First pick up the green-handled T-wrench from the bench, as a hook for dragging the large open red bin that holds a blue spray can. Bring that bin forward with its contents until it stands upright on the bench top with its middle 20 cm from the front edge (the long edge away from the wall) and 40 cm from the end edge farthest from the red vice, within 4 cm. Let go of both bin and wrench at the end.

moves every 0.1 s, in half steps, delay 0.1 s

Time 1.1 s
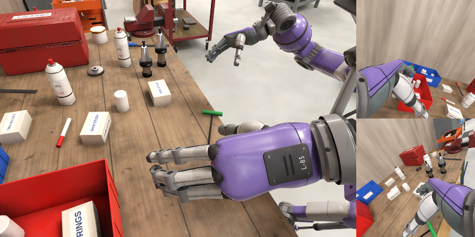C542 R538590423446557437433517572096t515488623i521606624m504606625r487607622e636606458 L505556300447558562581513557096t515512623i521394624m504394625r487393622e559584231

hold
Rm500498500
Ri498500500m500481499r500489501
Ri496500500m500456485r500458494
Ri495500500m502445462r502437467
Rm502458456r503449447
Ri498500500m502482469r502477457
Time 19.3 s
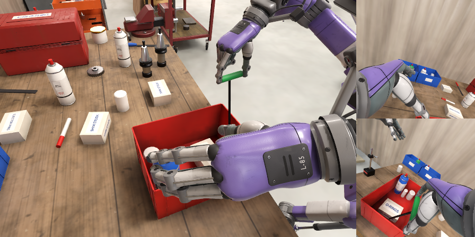C542 R535578381497599486411491455055t515495624i516584626m506545563r490543556e610558446 L505556300447558562581513557096t515512623i521394624m504394625r487393622e559585231

R481456544477516494500
R482474536482518496500
R479492531486524498500
R477502530488530498500
R475508532488532498500
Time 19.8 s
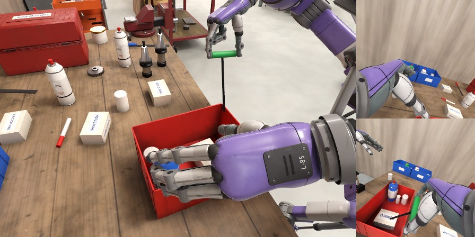C542 R530568391498594467405488473055t515495624i515584626m506545563r490543556e612559448 L505556300447558562581513557096t515512623i521394624m504394625r487393622e559584231

R475510532488534498500
R475510532487534496500
R474508534487536496500
R472510533488536498500
R475510532488534498500e510492501
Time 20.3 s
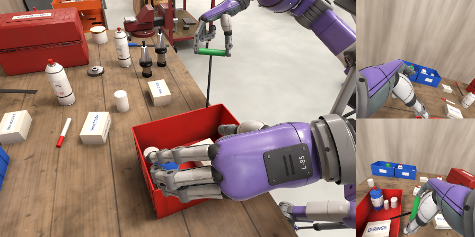C542 R522570400489590458401490505055t515495624i515584626m506545563r490543556e614560449 L505556300447558562581513557096t515512623i521394624m504394625r487393622e559584231

R475512532488534498500
R475510532488534498500
R475510530488534498500
R476508528488534498500
R479512527491532497500
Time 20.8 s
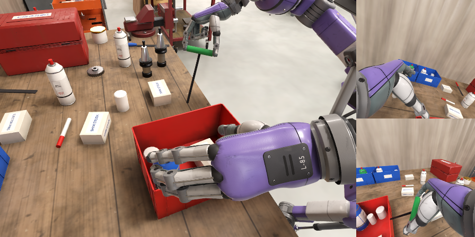C542 R515573408476585453407495537055t515495624i515584626m506545563r490543556e615559449 L505556300447558562581513557096t515512623i521394624m504394625r487393622e559584231

R482520522492524497500
R486532516494518498500
R492554510496512499500
R496572505498506499500
R497584503e506528513
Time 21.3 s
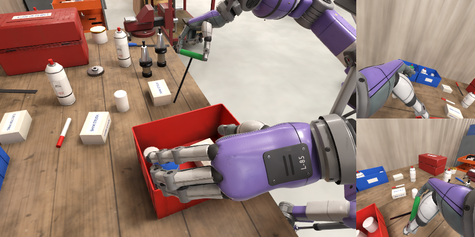C542 R510580413468582453417500555055t515495624i515584626m506545563r490543556e614560450 L505556300447558562581513557096t515512623i521394624m504394625r487393622e559584231

R499586502
R500588500
R500588500
R500590500
R502584501
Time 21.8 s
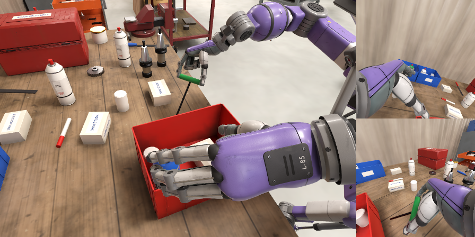C542 R510604413468582453417500556055t515495624i515584626m506545563r490543556e615569453 L505556300447558562581513557096t515512623i521394624m504394625r487393622e559584231

R504578506e504530508
R510568514
R516560522
R520562530
R519566532
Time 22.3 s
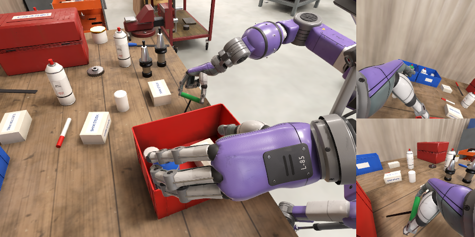C542 R512624416468582453417500556055t515495624i515584626m506545563r490543556e617578455 L505556300447558562581513557096t515512623i521394624m504394625r487393622e559584231

R517568527t500518502i501481498
R511562518
R508556513
R504546508e502518501
R503536505e498514499
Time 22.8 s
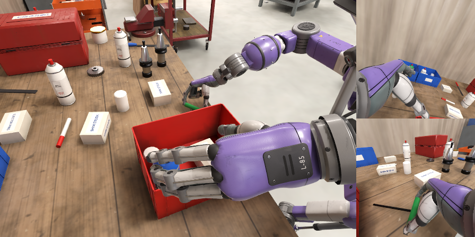C542 R516641422468582453417500556055t515495624i515584626m506545563r490543556e621587457 L505556300447558562581513557096t515512623i521394624m504394625r487393622e559584231

R501522503e500508500
hold
R500502500500502500500
hold
R500502500500500500500
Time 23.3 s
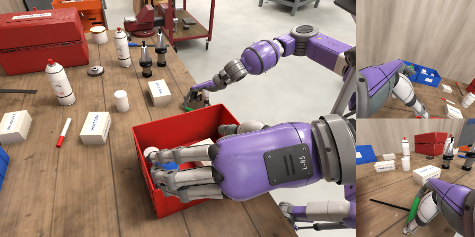C542 R516645423468582453417500556055t516495624i515584626m506545563r490543556e621589457 L505556300447558562581513557096t515512623i521394624m504394625r487393622e559584231

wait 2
Rt498513502i501486499
Rt499505501i500495500
Rt500499500i500501500
R500500500t500499500i500502500
Rt500499500i500502500
Rt500499500i500502500
Rt500496499i500507500m500500502r500499501
Rt499496499i500516499m500499505r500499505
Ri500516498m500498507
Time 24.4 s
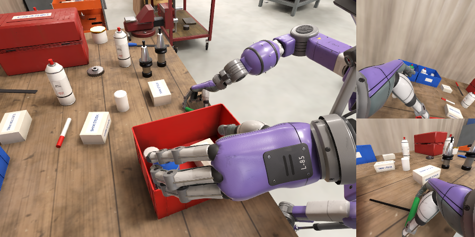C542 R516645423468582453417500556062t516490624i515588626m506545563r490543556e621589457 L505556300447558562581513557096t515512623i521394624m504394625r487393622e559584231

Rt499499500i500512498m500499507r500499505
Ri500505499m500500506r500499505
hold
Rr500499503
Rm500500501
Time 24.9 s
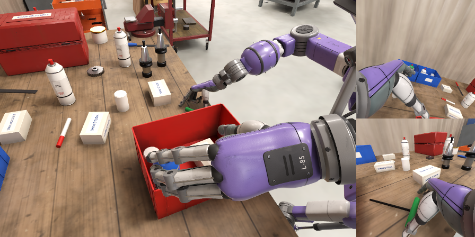C542 R516645423468582453417500556072t515487623i515606624m506544573r490541564e621589457 L505556300447558562581513557096t515512623i521394624m504394625r487393622e559584231

hold
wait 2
R500496500
R500492500
R499480502
R499466502
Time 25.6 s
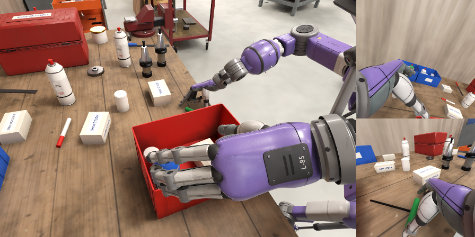C542 R516644423468582453417500556072t515488623i515606624m506543574r490540566e621589457 L505556300447558562581513557096t515512623i521394624m504394625r487393622e559584231

R501444503
R504428506
R508416513
R510418516e520456502
R508432513
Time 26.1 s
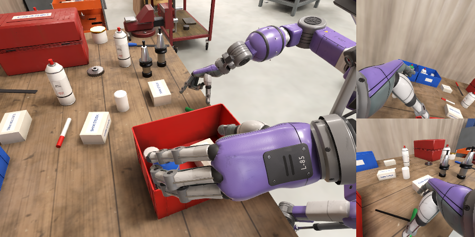C542 R517627425468582453417500556072t515488623i515606624m506543574r490540566e624582458 L505556300447558562581513557096t515512623i521394624m504394625r487393622e559584231

R506454508
R503478503
hold
hold
R500500500
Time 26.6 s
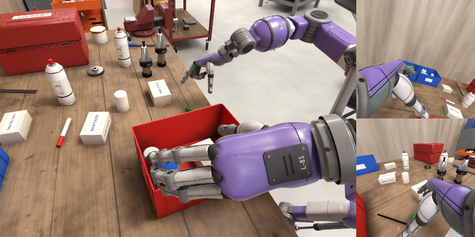C542 R518618426468582453417500556072t515488623i515606624m506543574r490540566e626576458 L505556300447558562581513557096t515512623i521394624m504394625r487393622e558584231

hold
hold
hold
hold
hold
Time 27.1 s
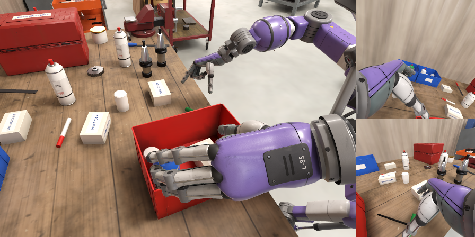C542 R518618426468582453417500556072t515488623i515606624m506543574r490540566e626576458 L505556300447558562581513557096t515512623i521394624m504394625r487393622e558584231

hold
hold
hold
hold
hold
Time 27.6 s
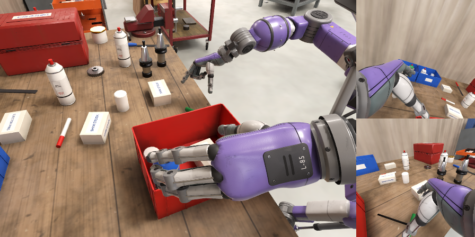C542 R518618426468582453417500556072t515488623i515606624m506543574r490540566e626576458 L505556300447558562581513557096t515512623i521394624m504394625r487393622e558584231

done
